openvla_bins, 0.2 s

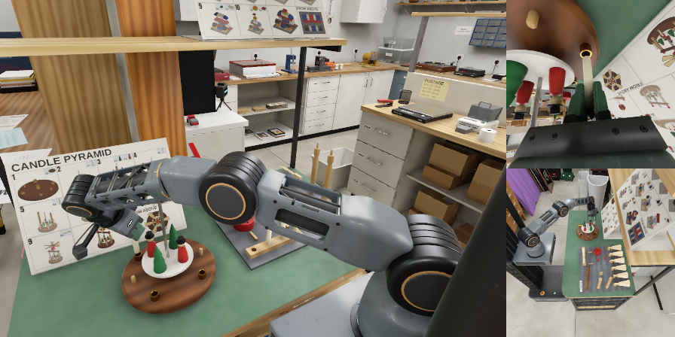R -307 163 752, 20 56 80, -89 -23 39, 13. Base. Camera 622, 2 -88 -47

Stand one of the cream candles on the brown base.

129 131 130 128 129 129 22 128 128 128
